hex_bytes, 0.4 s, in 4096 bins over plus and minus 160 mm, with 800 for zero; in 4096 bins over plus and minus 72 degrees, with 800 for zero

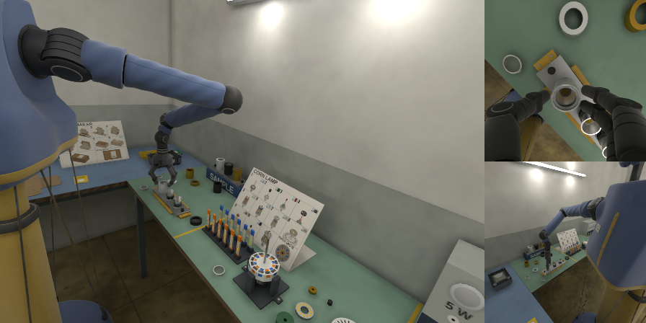R -390 646 1252, 1 100 0, 100 -1 -1, 54, tips 0 -39 177, 15 38 178, -15 38 178. Base. Camera 730, 4 36 93, 100 -10 0

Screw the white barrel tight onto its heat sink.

7FA7FD8077FF7FF73CCE58008CF7DC8007547EA8007607E9800800800
